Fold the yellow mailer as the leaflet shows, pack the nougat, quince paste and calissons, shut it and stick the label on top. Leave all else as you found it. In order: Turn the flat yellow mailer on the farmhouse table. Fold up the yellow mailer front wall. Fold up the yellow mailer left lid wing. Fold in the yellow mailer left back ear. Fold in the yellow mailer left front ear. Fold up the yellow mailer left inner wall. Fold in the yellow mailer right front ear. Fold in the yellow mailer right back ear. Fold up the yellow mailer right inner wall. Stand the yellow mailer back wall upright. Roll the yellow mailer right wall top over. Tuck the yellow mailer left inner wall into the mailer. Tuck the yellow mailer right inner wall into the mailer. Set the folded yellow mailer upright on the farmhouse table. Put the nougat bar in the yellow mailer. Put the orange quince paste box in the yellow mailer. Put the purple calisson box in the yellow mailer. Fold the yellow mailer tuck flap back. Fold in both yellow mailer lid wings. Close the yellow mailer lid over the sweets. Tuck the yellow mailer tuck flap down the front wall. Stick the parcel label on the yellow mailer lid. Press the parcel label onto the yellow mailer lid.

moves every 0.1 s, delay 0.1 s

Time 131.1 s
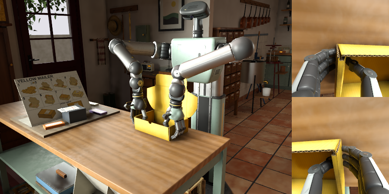C514 R488614570507600495428508569004t500489643i523510646m500511645r477511646e454509632 L531615529492599507428490569021t500520644i523482645m500482645r477482645e601510507

hold
hold
hold
Li500510497m500510497r500510497
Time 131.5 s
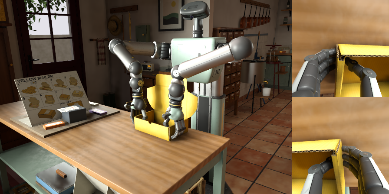C514 R488614570506600495428508569004t500489643i523510646m500511645r477511646e454509632 L531615529493600506428491569018t500518644i523482645m500483645r477483645e600509508

hold
Li500510497m500510497r500510497
hold
hold
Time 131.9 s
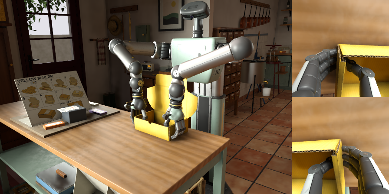C514 R488614570506600495428508569004t500489643i523511646m500511645r477511646e454509633 L531615529493600506428491569010t500513642i523485645m500485645r477485645e600510508

Lt500484493i500509498m500509498r500509498
Lr500509498
Li500508498m500509498
Lt500486493i500509497r500510497
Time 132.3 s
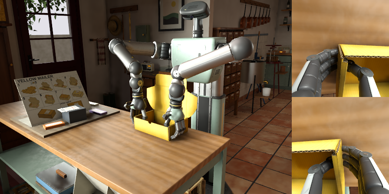C514 R488614570506600495428508569004t500489643i523511646m500511645r477511646e454509633 L532616529494600506428491569005t500510642i523487645m500487645r477487645e600510507

Lt500485493i500510497m500510497r500511497
L496498505499500499500t500492497i500505499m500505499r500505499
L492496509496500496500t500500499i500499500m500499500r500499500
Rm500490497r500490496 L490497510494500493500t500501500
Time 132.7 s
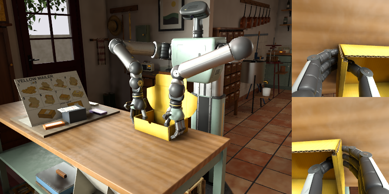C514 R488614570506600495429508569004t500489643i523511646m500511645r477511646e454509633 L531615529495600505428493569005t500510642i523487645m500487645r477487645e599509508

L491499508491500491500i500500499m500500499r500500499
L494501506491500490500t500502501i500502499
L496502505492500492500t500503500m500503498r500503498
L497501504495501495500t500506500i500500498m500500498r500500498
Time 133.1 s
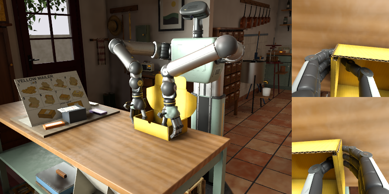C514 R487614570506600495429508569004t500490643i523511646m500512646r477512646e454509633 L530615530508599493428511568012t500510642i523481646m500481646r477481647e584507514

L498500504498501498500t500512501i500495499m500496499r500496499
L498500503t500512502i500494500m500495500r500495500
L499499502500500500500t500510502i500495500m500495500r500495500
Li500497500
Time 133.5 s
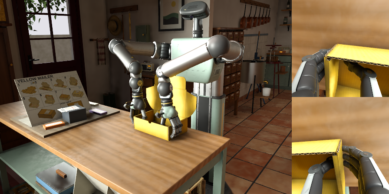C514 R488614570506600495429508569004t500490643i523511646m500512646r477512646e454509633 L529616531512598488429517568025t500519643i523476646m500476646r477476646e579507517

Lt500504501i500498500m500498500r500498500
L502499499t500498501i500498501m500498501r500498501
L504499498501500501500t500497501
L505499496503500503500t500496500
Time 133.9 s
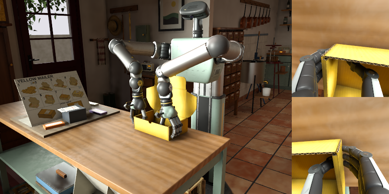C514 R488614570506600495428508569004t500490643i523511646m500511646r477512646e454509633 L529616531512598488429517568035t500525645i523472646m500472646r477473646e579507517

L505499496504500505500t500495500
L505498497506500507500t500495500
L504498498507500508500t500495500
L504499497508500509500t500495500
